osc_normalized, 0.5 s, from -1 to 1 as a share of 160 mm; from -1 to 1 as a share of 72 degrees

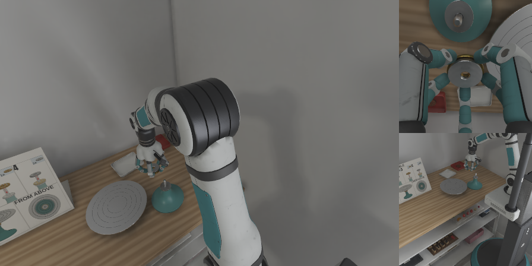R 553 -18 170, 1 1 -100, 75 66 1, 48, tips 0 -33 146, 31 -10 145, 19 25 146, -19 25 146, -30 -10 145. Base. Camera 11 136 799, 62 -46 -64, -59 -81 0

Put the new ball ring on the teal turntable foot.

[-0.349, -0.088, -0.033, 0.000, 0.000, 0.000, 0.58, 0.000, 0.000, 0.000, -0.002, -0.009, 0.002, 0.000, 0.000, 0.000, 0.002, 0.008, 0.004, 0.000, 0.000, 0.000, 0.000, 0.000, 0.000]
